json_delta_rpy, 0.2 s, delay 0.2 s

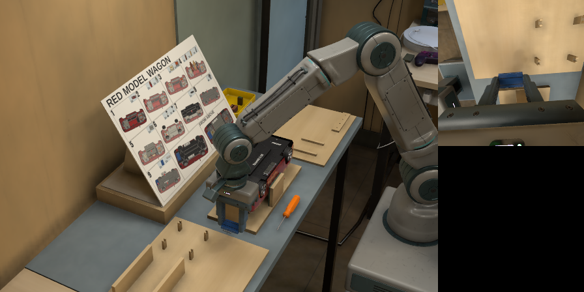R 425 323 69, 1 0 -100, 100 2 1, 43. Camera -48 1219 983, 40 -72 -57, -88 -48 -2

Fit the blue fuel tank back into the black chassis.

{"arm": {"position": {"x": 11.1, "y": -31.6, "z": 19.3}, "rotation": {"roll": 0.1, "pitch": 0.4, "yaw": -0.5}, "grip": 0.30}}
